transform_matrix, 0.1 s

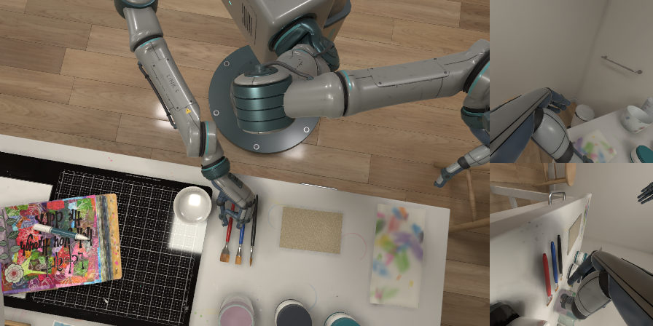R 400 426 48, 60 62 -51, -72 69 0, 5, tips 15 31 122, 16 64 123, 7 36 87, -9 31 79, -18 32 70. L -7 595 266, 60 47 -65, 66 -75 7, 93, tips 15 10 122, 21 -103 119, 4 -105 123, -13 -106 119, -28 -102 98. Camera 369 425 918, -8 -12 -99, -86 50 0
right matrix: -0.354 -0.720 0.597 0.400 -0.362 0.694 0.623 0.426 -0.862 0.005 -0.506 0.048; gripper: 0.005; thumb: 0.015 0.031 0.122; index: 0.016 0.064 0.123; middle: 0.007 0.036 0.087; ring: -0.009 0.031 0.079; little: -0.018 0.032 0.070
left matrix: 0.458 0.657 0.598 -0.007 0.468 -0.751 0.466 0.595 0.756 0.067 -0.652 0.266; gripper: 0.093; thumb: 0.015 0.010 0.122; index: 0.021 -0.103 0.119; middle: 0.004 -0.105 0.123; ring: -0.013 -0.106 0.119; little: -0.028 -0.102 0.098

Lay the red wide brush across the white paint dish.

right matrix: -0.353 -0.720 0.597 0.401 -0.362 0.693 0.623 0.427 -0.863 0.003 -0.506 0.047; gripper: 0.004; index: 0.016 0.065 0.122; ring: -0.009 0.031 0.078; little: -0.018 0.032 0.071
